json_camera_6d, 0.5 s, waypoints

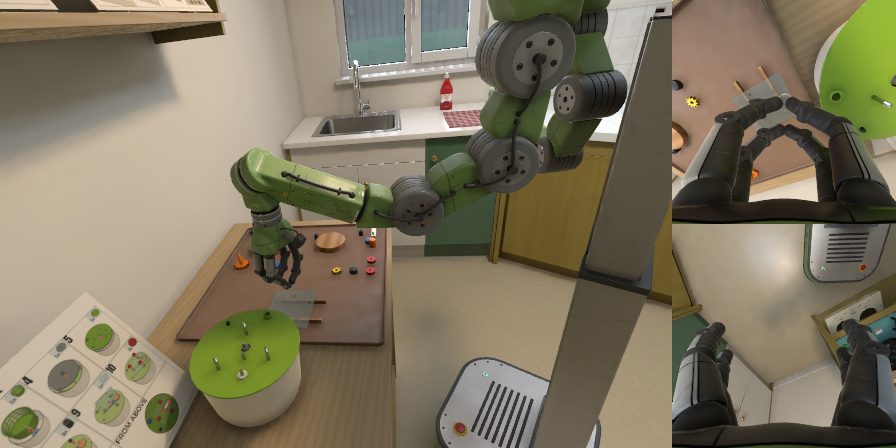R 562 -195 1249, 12 86 49, -61 45 -65, 126, tips 18 -74 147, 18 74 147, -18 74 147, -18 -74 147. L -119 121 795, 12 86 50, -60 46 -65, 2, tips 18 9 146, 18 -10 146, -18 -5 146, -18 7 146. Base. Camera 647, -12 -86 -49
{"right": {"position": [0.562, -0.195, 1.249], "rotation": [0.785, 0.221, -0.578, -0.608, 0.452, -0.653], "gripper": 0.126, "thumb": [0.018, -0.074, 0.147], "index": [0.018, 0.074, 0.147], "middle": [-0.018, 0.074, 0.147], "ring": [-0.018, -0.074, 0.147]}, "left": {"position": [-0.119, 0.121, 0.795], "rotation": [0.787, 0.224, -0.574, -0.605, 0.460, -0.650], "gripper": 0.002, "thumb": [0.018, 0.009, 0.146], "index": [0.018, -0.010, 0.146], "middle": [-0.018, -0.005, 0.146], "ring": [-0.018, 0.007, 0.146]}, "base": [0.000, 0.000, 0.000]}

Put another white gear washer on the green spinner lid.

{"right": {"position": [0.561, -0.195, 1.249], "rotation": [0.785, 0.222, -0.578, -0.608, 0.453, -0.652], "gripper": 0.126, "thumb": [0.018, -0.074, 0.147], "index": [0.018, 0.074, 0.147], "middle": [-0.018, 0.074, 0.147], "ring": [-0.018, -0.074, 0.147]}, "left": {"position": [-0.187, 0.174, 0.682], "rotation": [0.764, 0.236, -0.600, -0.634, 0.447, -0.631], "gripper": 0.000, "thumb": [0.018, 0.004, 0.144], "index": [0.018, -0.002, 0.143], "middle": [-0.018, 0.002, 0.143], "ring": [-0.018, 0.001, 0.143]}, "base": [0.000, 0.000, 0.000]}
